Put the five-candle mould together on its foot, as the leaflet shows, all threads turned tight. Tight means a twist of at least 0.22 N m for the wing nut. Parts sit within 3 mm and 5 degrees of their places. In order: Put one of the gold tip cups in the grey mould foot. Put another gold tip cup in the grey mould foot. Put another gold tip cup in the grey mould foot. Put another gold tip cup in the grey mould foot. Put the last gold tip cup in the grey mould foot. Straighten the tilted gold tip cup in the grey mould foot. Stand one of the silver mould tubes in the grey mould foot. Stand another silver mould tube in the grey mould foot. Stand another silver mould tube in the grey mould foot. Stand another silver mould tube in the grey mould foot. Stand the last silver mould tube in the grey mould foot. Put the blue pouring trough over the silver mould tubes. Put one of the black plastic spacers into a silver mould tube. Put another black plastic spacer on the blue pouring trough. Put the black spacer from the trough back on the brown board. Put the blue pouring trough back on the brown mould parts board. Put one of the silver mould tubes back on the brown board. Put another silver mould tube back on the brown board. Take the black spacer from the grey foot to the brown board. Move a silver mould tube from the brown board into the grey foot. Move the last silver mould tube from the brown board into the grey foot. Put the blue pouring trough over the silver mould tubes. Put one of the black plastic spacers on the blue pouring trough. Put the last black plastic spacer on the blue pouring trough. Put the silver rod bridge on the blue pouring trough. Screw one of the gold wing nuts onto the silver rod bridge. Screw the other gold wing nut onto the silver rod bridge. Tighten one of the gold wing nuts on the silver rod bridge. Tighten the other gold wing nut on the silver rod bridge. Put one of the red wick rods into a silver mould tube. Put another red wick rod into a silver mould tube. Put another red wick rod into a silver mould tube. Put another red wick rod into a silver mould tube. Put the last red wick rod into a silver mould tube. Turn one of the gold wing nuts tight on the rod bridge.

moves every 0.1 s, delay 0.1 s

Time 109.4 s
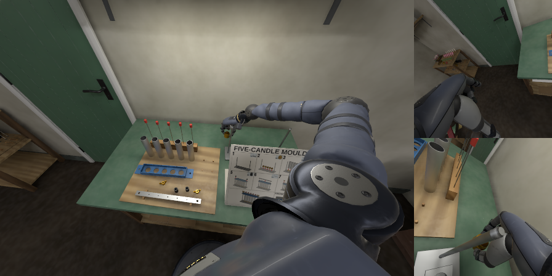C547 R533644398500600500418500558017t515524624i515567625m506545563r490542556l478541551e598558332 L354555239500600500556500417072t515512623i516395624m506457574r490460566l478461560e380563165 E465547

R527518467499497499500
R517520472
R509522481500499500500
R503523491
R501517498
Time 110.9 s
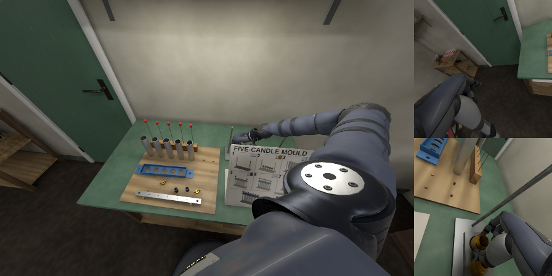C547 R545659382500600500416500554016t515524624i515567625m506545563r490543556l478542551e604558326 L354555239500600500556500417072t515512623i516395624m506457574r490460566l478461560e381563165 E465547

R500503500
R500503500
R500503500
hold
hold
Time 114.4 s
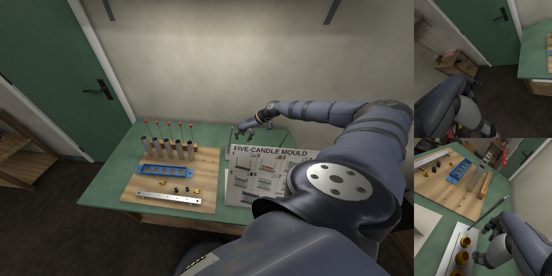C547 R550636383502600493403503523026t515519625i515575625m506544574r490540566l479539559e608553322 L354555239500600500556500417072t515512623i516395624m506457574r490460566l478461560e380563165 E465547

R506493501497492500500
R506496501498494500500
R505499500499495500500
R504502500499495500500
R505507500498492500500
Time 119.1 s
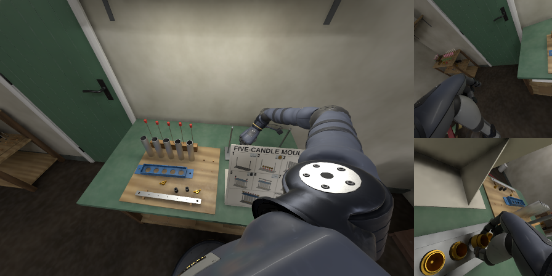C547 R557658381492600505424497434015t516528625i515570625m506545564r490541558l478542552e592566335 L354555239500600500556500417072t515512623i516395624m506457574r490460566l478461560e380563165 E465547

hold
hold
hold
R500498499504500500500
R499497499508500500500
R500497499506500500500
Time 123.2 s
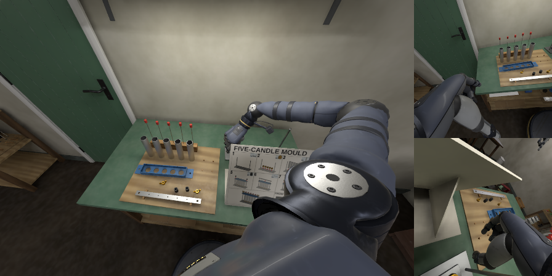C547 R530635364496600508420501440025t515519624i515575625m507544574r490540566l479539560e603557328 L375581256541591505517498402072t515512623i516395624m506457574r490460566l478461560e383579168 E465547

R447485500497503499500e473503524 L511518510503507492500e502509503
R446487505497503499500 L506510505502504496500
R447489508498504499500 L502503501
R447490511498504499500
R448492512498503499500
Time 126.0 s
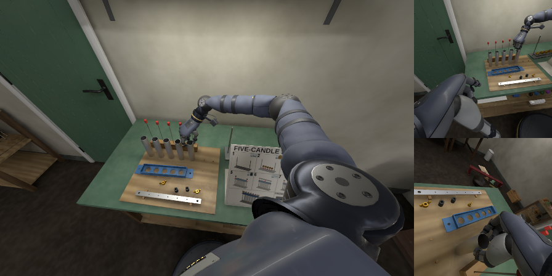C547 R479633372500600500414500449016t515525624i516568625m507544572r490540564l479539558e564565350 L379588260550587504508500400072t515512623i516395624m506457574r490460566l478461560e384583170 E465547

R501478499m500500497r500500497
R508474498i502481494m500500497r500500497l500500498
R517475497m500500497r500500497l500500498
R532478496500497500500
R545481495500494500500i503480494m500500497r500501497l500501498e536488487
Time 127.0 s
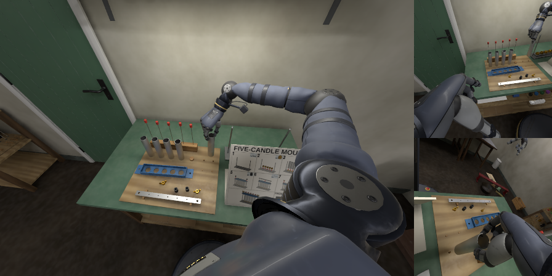C547 R509617368500600500420500440015t515525624i516568625m507544564r490541557l479541552e588556340 L379588260550587504508500400072t515512623i516395624m506457574r490460566l478461560e384583170 E465547

R556499499499493499500
R556500500499493499500t503521494r500502499
R556500503500493499500
R556500504500493499500
R555500505499493500500
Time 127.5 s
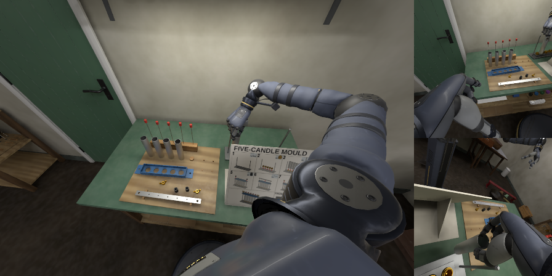C547 R538616368500600501428500430016t515525624i516568625m507545563r490543556l478541551e602554329 L379588260550587504508500400072t515512623i516395624m506457574r490460566l478461560e384583170 E465547

R555500507499493500500
R555501508500493499500
R554501510500493499500
R553501513500493499500
R552502515500493499500
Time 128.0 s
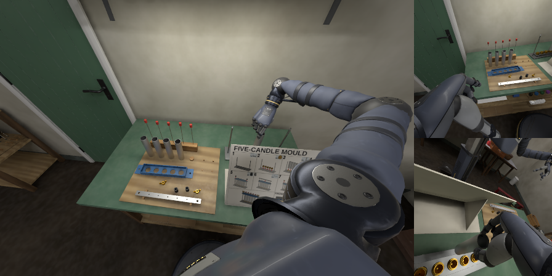C547 R568616372499600500438500422016t515525624i516568625m507545563r490543556l478541551e607552323 L379588260550587504508500400072t515512623i516395624m506457574r490460566l478461560e384583170 E465547

R549504516500494499500
R538506515500496499500
R525510512
R512515507500499499500
R504517503
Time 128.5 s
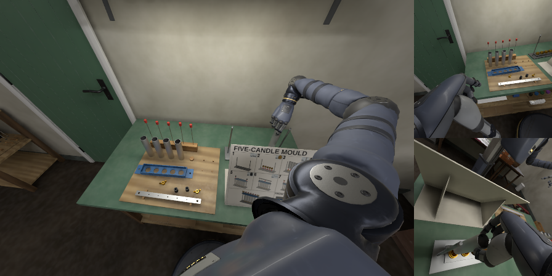C547 R590619379499600500445499417016t515525624i516568625m507545563r490543556l478541551e604554327 L379588260550587504508500400072t515512623i516395624m506457574r490460566l478461560e384583170 E465547

R501512501
hold
hold
hold
R499500500
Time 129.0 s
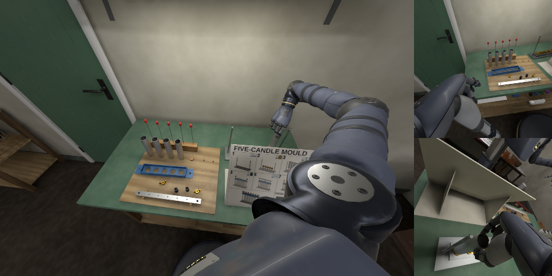C547 R592624380500600500445500416016t515525624i516568625m507545563r490543556l478541551e602556328 L379588260550587504508500400072t515512623i516395624m506457574r490460566l478461560e384583170 E465547

R498500501
R498501501
hold
R500502500
R500503500
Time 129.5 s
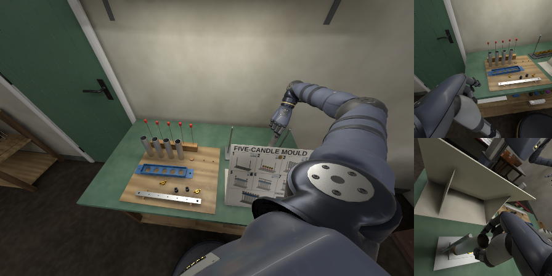C547 R591624380500600500445500416016t515525624i516568625m507545563r490543556l478541551e602556329 L379588260550587504508500400072t515512623i516395624m506457574r490460566l478461560e384583170 E465547

R500504500
R500505500t504522494i502480494
R500505499
R500504499
hold
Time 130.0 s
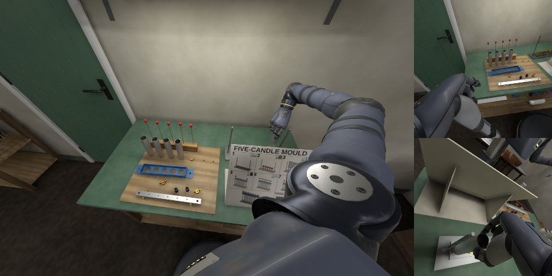C547 R591627380500600500445500416016t517526624i516568625m507545563r490543556l478541551e602556329 L379588260550587504508500400072t515512623i516395624m506457574r490460566l478461560e384583170 E465547

hold
Rt501516496i502484496
Rt500505499i500495499
Rt500499500i500501500
Rt500498500i500502500
Rt500497500i500503500
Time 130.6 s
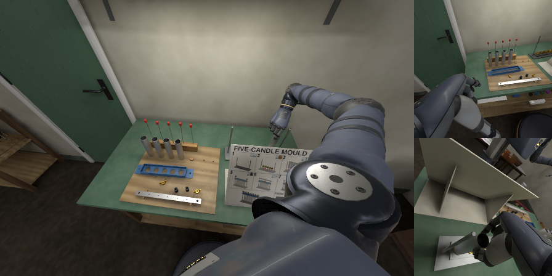C547 R591627380500600500445500416018t517524625i515570626m507545563r490543556l478541551e602556329 L379588260550587504508500400072t515512623i516395624m506457574r490460566l478461560e384583170 E465547

Rt500496500i500504500
Rt499495500i500504500m500499505r500498503l500499502
Ri500502500m500498507r500499503l500498505
Rt498498500m500498508r500498506l500499504
R500500500m500500506r500499504
R500499500m500501504l501500502
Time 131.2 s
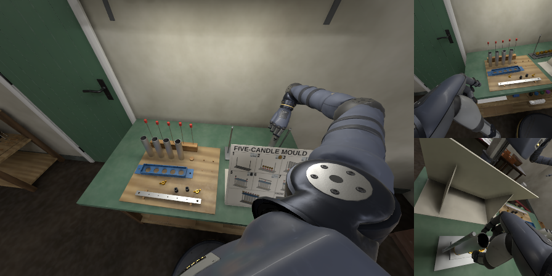C547 R591627380500600500445500416025t516519625i515575626m507543569r490542560l478540555e602556329 L379588260550587504508500400072t515512623i516395624m506457574r490460566l478461560e384583170 E465547

R500492500m500501503r500500502
R498484499r500500502
R488482495501503500500r500500502l500500502
R476485490503506501500r500500502
R463488486504509502500r500500502l500500502
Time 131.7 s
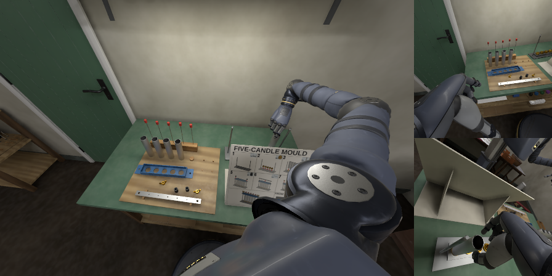C547 R589622379500600501444500417025t515519625i515575626m507544574r490541564l479540557e604555327 L379588260550587504508500400072t515512623i516395624m506457574r490460566l478461560e384583169 E465547

R453491483505511503500
R446494483505513504500
R445495485505513504500
R444495487505513504500
R444495489505513504500
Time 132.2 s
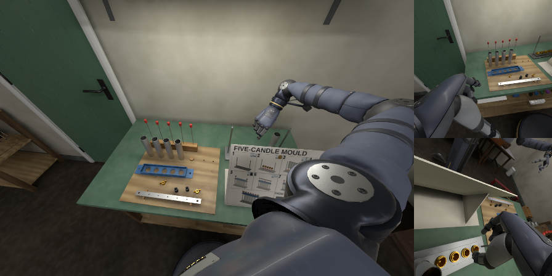C547 R565618372497599510429505430025t515519625i515575626m507544574r490541566l478540559e611550318 L379588260550587504508500400072t515512623i516395624m506457574r490460566l478461560e384583170 E465547

R444496491505513504500
R444496493505512504500
R443496495505512504500
R442496497505513504500
R442497499505513504500
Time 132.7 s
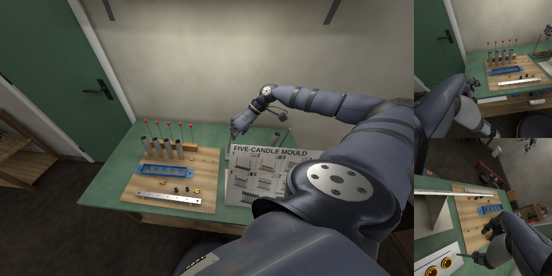C547 R535615368495598520414506449025t515519625i515575626m507544574r490541566l478540559e610551320 L379588260550587504508500400072t515512623i516395624m506457574r490460566l478461560e384583170 E465547

R442498500506512504500e482506522
R442500502506512504500e477505525 Le500499500
R442501503505513504500
R443503504505513503500
R443506504506512503500
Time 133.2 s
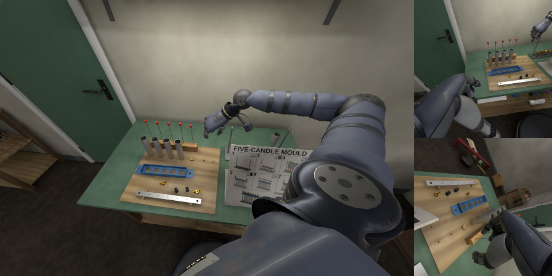C547 R504615369496595530404505471025t515519625i515575626m507544574r490541566l478540559e599554332 L379588260550587504508500400072t515512623i516395624m506457574r490460566l478461560e384583170 E465547

R443510504506512504500
R444513505506512504500
R446517505506512503500e452516523
R449520505505511503500e452516519
R460522503503507502500
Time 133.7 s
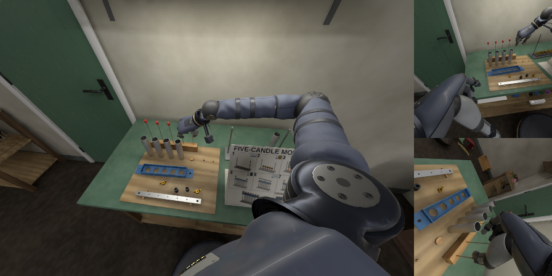C547 R475620372499592539400502493025t515519625i515575626m507544574r490541566l478540559e577561346 L379588260549587504508500400072t515512623i516395624m506457574r490460566l478461560e384583170 E465547

R475523502502503501500
R488524501
R496524501
R500516501
hold
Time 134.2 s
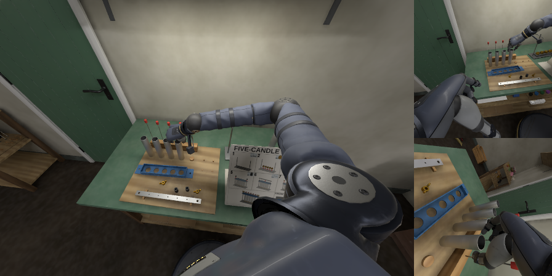C547 R463632373500591542400500500025t515519625i515575626m507544574r490541566l478540559e564569349 L379588260550587504508500400072t515512623i516395624m506457574r490460566l478461560e384583170 E465547

R500500500
hold
Rt500505500i500495500
Ri500494500
Rt500505500i500494500
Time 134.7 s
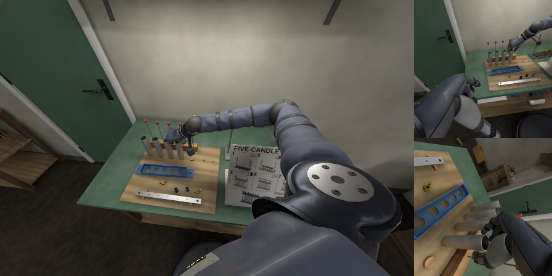C547 R463633373500591542400500500024t515520625i515574626m507544574r490541566l478540559e564569349 L379588260550587504508500400072t515512623i516395624m506457574r490460566l478461560e384583170 E465547

Rt500505500i500494500
Rt499500500i500498500
Rt500508498i501491498m499500499r500500499
Rt501516496i502484495m500500497r500500497l501500498
Rt502522494i503479493
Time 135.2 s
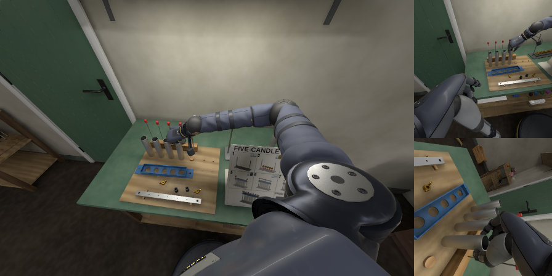C547 R463634373500591542400500500017t515524624i515568626m506544574r490541565l478540559e564569349 L379588260550587504508500400072t515512623i516395624m506457574r490460566l478461560e384583170 E465547

R500498500m500500497r500500497l501500497
R500489500t502523493i503479493m500500497r500500497
R501478500500501500500m500500497l501500498
R506472499500505500500m500500497r500500497l500500498
R514472497500509500500
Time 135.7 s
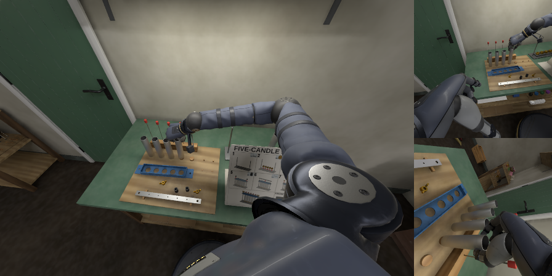C547 R463628373500591542400500501015t515525624i515567625m507544569r490541561l479540555e565568349 L379588260550587504508500400072t515512623i516395624m506457574r490460566l478461560e384583169 E465547

R527473497500513500500t502522494m500500497r500501497l500500498
R538474497500516500500
R545476497500518500500m500500497r500501498l500501498
R548480497500518499500
R549484498499518499500m500501498r499501498l500501498
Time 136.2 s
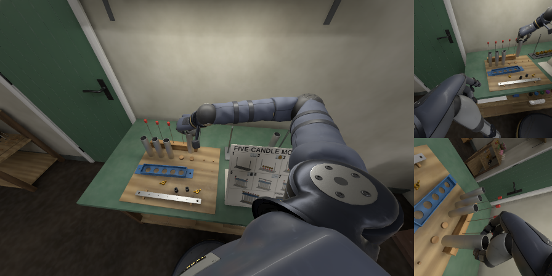C547 R481614371511591541404499528016t516525624i515567625m507544565r490542558l479540553e577562346 L379588260550587504508500400072t515512623i516395624m506457574r490460566l478461560e384583170 E465547

R550486499499518499500
R551488500500518500500
R551490501500518500500
R551491502500518499500
R551493503500518499500
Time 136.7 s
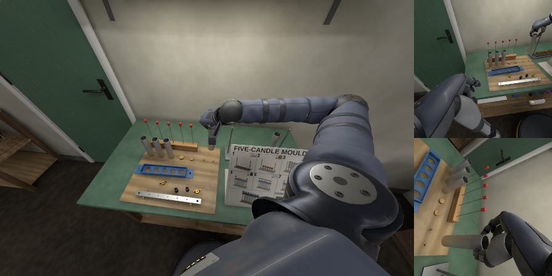C547 R509607371524591534418499558016t516525624i515567625m507545563r490542556l478541551e596557334 L379588260550587504508500400072t515512623i516395624m506457574r490460566l478461560e384583170 E465547

R552495504500518499500
R552496504499518500500
R552498505499518500500
R552501506500518499500
R551504508500518499500e518493474
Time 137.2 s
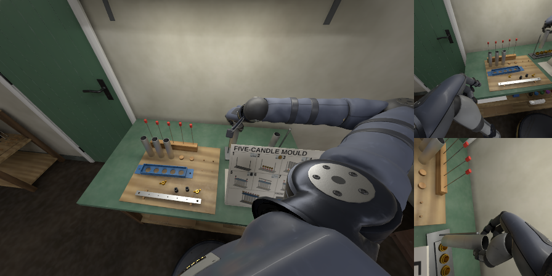C547 R537605373534591524442500581016t516525624i515567625m507545563r490542556l478541551e611550319 L379588260550587504508500400072t515512623i516395624m506457574r490460566l478461560e384583170 E465547

R551506509500518500500e516495473
R550508510500518500500
R550512509500518499500
R548516510500518499500
R545520511500517500500t501522493r500501500l500501500
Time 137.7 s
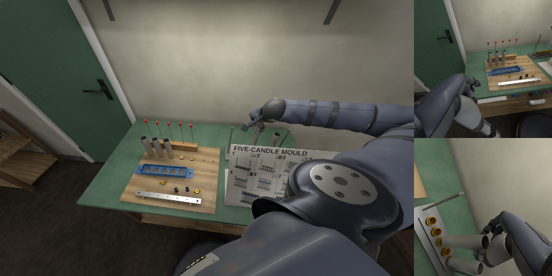C547 R565610377540591512472500596016t516525624i515567625m507545563r490542556l478541551e618547306 L379588260550587504508500400072t515512623i516395624m506457574r490460566l478461560e384583170 E465547

R536522510500513500500
R526523507500508499500
R513522503
R504519501
R501512500
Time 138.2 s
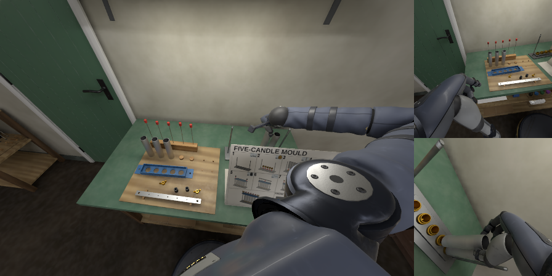C547 R579622380542591504488501599016t515525624i515567625m507545563r490543556l478542551e618545304 L379588260550587504508500400072t515512623i516395624m506457574r490460566l478461560e384583169 E465547

hold
hold
hold
hold
R499500501
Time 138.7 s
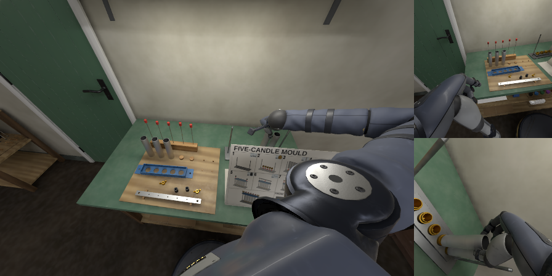C547 R579624380542591505488500599016t515525624i515567625m507545563r490543556l478542551e618546305 L379588260550587504508500400072t515512623i516395624m506457574r490460566l478461560e384583170 E465547

hold
R500501501
R500502500
R500503500
R500503500t500521494
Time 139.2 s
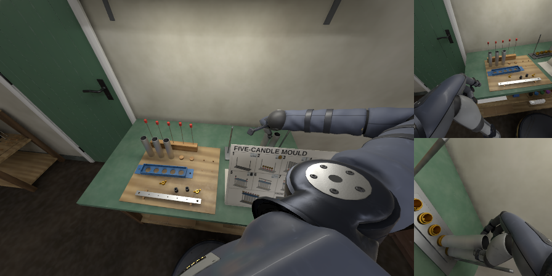C547 R579625380542591505488500599016t515525624i515567625m507545563r490543556l478542551e618546306 L379588260550587504508500400072t515512623i516395624m506457574r490460566l478461560e384583170 E465547

R500504500
R500504500
R500504500
R500504500
hold
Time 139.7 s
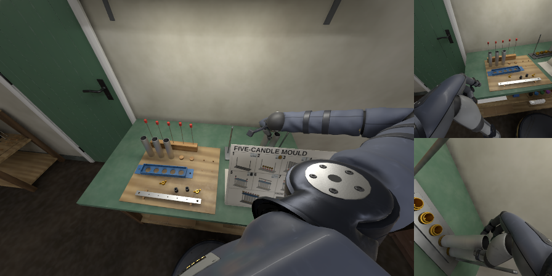C547 R579627380542591505488500599016t515525624i515567625m507545563r490543556l478542551e617546307 L379588260550587504508500400072t515512623i516395624m506457574r490460566l478461560e384583170 E465547

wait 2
Rt501511498i502489498
Rt499500500i500499500
Rt500499500i500501500
Rt500498500i500503500
Rt500497500i500504500
Rt500495500i500505500m500499503r500499502l500499501
Rm500499506r500500504l501498505
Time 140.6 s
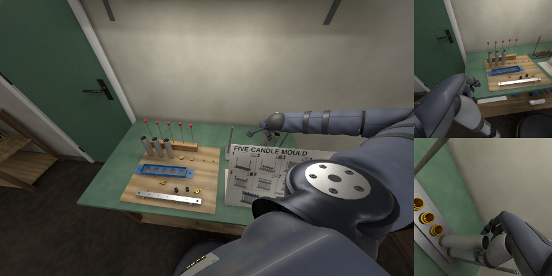C547 R579627380542591505488500599021t514522624i515571626m507545563r490543556l478542551e617546307 L379588260550587504508500400072t515512623i516395624m506457574r490460566l478461560e384583170 E465547

Rt501498500r500499503l500499503
Rt501500500m500500506r500498506l501499505
Rm500500505l501499504
R500496499m500500504r500500503
R499487499r500500502
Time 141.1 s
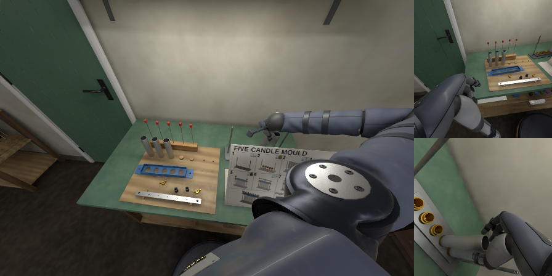C547 R579627380542591505488500599025t515518624i515574625m507544571r490540563l478540557e617546307 L379588260550587504508500400072t515512623i516395624m506457574r490460566l478461560e384583170 E465547

R494479497m499500501r500500502l500500501
R485476494l500500501e502503497
R471479489500499501500m500500501
R459482486499497502500m500500501r500500501
R453486484499496502500
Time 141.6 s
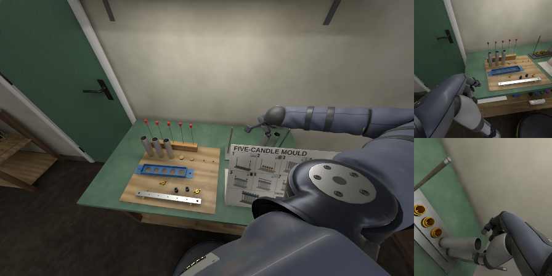C547 R572618378541591505487500599025t515519624i515575626m506543574r490540565l478539559e618547306 L379588260550587504508500400072t515512623i516395624m506457574r490460566l478461560e384583170 E465547

R449489485499496502500
R448493486499495503500
R448495488499495503500
R448497489499495503500
R447498491499495502500
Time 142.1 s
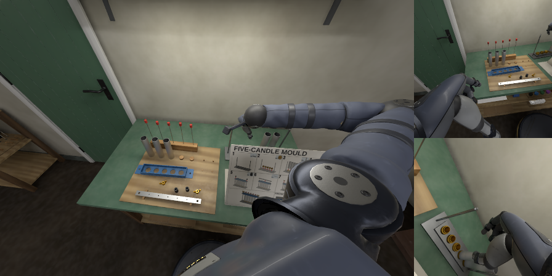C547 R545613370537593507479501598025t515519624i515575626m506543574r490540566l478539559e610552320 L379588260550587504508500400072t515512623i516395624m506457574r490460566l478461560e384583170 E465547

R447500492499495502500
R447501494499495503500
R446502495498495503500e458509532
R447502496498495503500e455506529
R447502499499495503500
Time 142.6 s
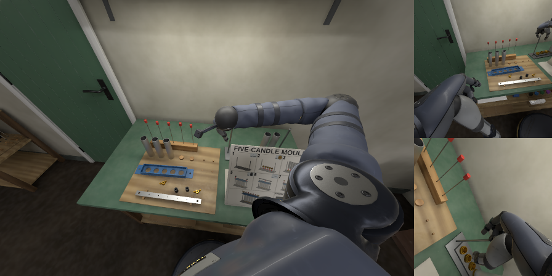C547 R517613367532595508470502595025t515519624i515575626m506543574r490540566l478539559e590558339 L379588260550587504508500400072t515512623i516395624m506457574r490460566l478461560e384583170 E465547

R447504500500495503500
R446506501500495503500
R447507502499495503500
R447507504499495503500
R448508506499495503500
